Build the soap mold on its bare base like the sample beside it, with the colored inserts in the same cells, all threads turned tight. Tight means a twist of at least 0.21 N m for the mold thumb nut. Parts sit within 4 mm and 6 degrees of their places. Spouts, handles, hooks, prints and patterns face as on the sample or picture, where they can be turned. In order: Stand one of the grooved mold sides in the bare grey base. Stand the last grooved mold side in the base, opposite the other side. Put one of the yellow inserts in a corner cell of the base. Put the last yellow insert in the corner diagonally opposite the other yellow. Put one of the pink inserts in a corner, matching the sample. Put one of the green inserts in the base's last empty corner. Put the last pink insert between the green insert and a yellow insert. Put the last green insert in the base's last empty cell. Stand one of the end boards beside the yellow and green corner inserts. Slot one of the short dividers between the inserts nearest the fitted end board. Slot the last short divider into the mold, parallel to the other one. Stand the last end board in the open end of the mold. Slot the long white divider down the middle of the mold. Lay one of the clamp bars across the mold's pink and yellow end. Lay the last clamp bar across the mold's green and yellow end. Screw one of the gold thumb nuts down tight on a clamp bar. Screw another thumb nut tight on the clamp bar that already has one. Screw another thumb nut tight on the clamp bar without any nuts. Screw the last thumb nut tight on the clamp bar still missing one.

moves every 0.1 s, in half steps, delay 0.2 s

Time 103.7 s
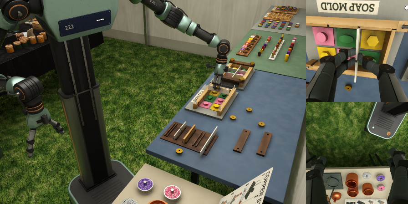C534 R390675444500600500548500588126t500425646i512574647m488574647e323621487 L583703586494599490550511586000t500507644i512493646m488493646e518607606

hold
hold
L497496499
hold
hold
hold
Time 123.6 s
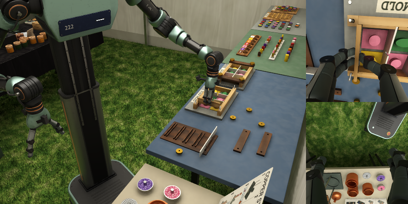C534 R390675444500600500548500588126t500425646i512574647m488574647e323621487 L565705554495600493549509587002t500510645i512491647m488491646e508618601

hold
L498508501
L498518501501500502500
L500524500
L498524501t500472483m500523488
L498522501
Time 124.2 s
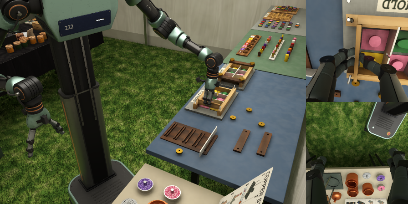C534 R390675444500600500548500588126t500425646i512574647m488574647e323621487 L566708554495600493549509587002t500510645i512491647m488491646e508619599

L496516502
L498508501
hold
hold
hold
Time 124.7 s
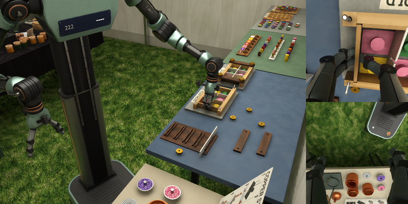C534 R390675444500600500548500588126t500425646i512574647m488574647e323621487 L566713554494600493549509587002t500510645i512491647m488491646e507621596

Lt500478488i500519491m500518491
L499496503t500492497i500507498m500506498
Lt500501500i500499500m500499500
L500494500t500502500i500498500m500498500
L500484500t500503499i500497499m500497499
L498474501t500499499i500501499m500501499
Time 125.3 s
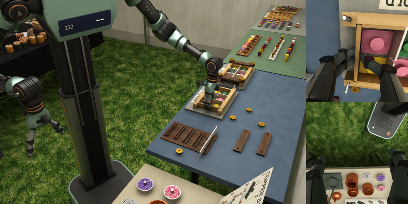C534 R390675444500600500548500588126t500425646i512574647m488574647e323621487 L566712554494600493549509587005t500512645i512490647m488490647e507621596

L498462501t500503500i500496500m500496500
L495458493500496500500t500506500i500493500m500493500
L493468468500478500500t500506501
L487486438500456500500
L483496403500434500500
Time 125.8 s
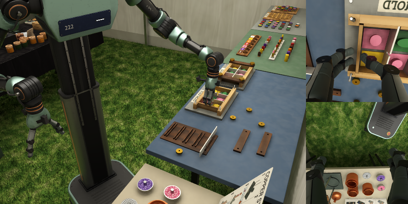C534 R390675444500600500548500588126t500425646i512574647m488574647e323621487 L566705552495600493547509588014t500516645i512485647m488485646e508618600

L479498379499418498500t500501500m500499501
L477498369501412497500t500501500
L475498367502408499500
L477498367500408500500
L477500373499410498500
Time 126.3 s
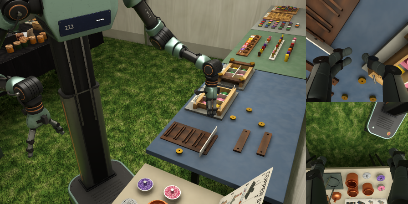C534 R390675444500600500548500588126t500425646i512574647m488574647e323621487 L561704520501600492474508596021t500519646i512482647m488481647e502629577

L478500375499412498500
L481500387501420497500
L486498421502444499500
L491498458500468500500
L496498486
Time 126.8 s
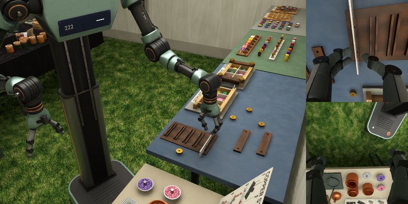C534 R390675444500600500548500588126t500425646i512574647m488574647e323621487 L557704492507600495420508559021t500519646i512482647m488481647e499630552

hold
hold
hold
hold
hold
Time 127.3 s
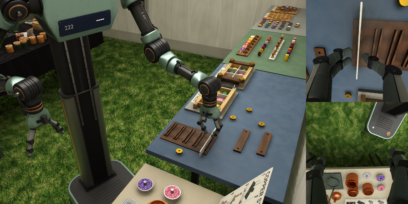C534 R390675444500600500548500588126t500425646i512574647m488574647e323621487 L556704488507600496415508552021t500519646i512482647m488481647e498628547

hold
L501500502
hold
hold
hold
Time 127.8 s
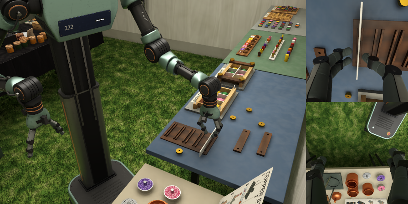C534 R390675444500600500548500588126t500425646i512574647m488574647e323621487 L556705488507600496415508552021t500519646i512482647m488481647e498628547

L499514503
L497530503t500496500i500505500m500505500
L497534503t500495500m500506500
L499530503t500495500i500505500m500506500
L499524503t500495500i500505500m500506500
L498514501t500495500i500505500m500506500
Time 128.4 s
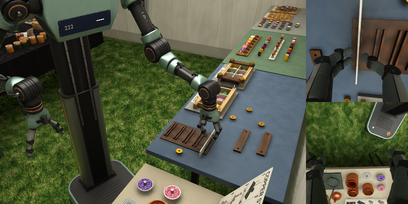C534 R390675444500600500548500588126t500425646i512574647m488574647e323621487 L556710488507600496415508552015t500517646i512485647m488484647e499627545

Lt500495500i500505500m500506500
Lt500495500i500506500m500506500
L499498503t500495500i500506500m500505500
Lt500494497i500504498m500506497
L499498503t500483490i500512493m500514492
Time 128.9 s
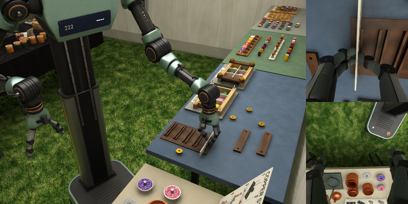C534 R390675444500600500548500588126t500425646i512574647m488574647e323621487 L556714488507600496415508552002t500510646i512491647m488492647e500627544

L499490503t500473483i500520488m500522487
L500474504t500471481i500522487m500523486
L503444512i500522488m500523487
L507420527
L516416565
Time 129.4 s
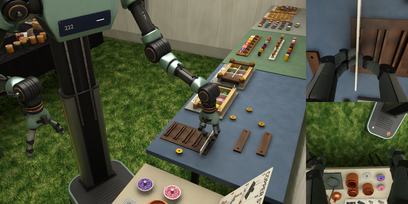C534 R390675444500600500548500588126t500425646i512574647m488574647e323621487 L556711489507600496415508552000t500508645i512493646m488493646e499627545

L523434597t500473483
L532460619
L534486622
L534498627
L534500627
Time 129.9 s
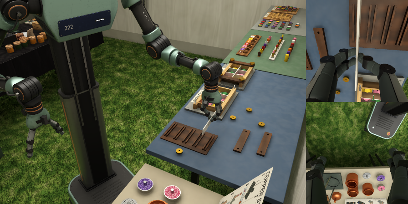C534 R390675444500600501548499588126t500425646i512574647m488574647e323621487 L561694507507600496415508552000t500508644i512493646m488494646e501630566

L533498625
L532498623
L534500627
L534504627
L533512625
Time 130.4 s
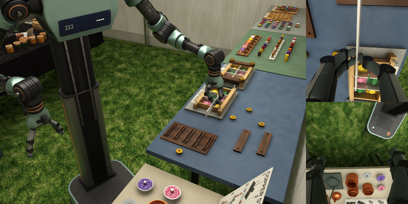C534 R390675444500600500548500588126t500425646i512574647m488574647e323621487 L569694540507600496415508552000t500508644i512493646m488494646e508620596

L531522619
L527528606
L519528581
L510520544
L503510516
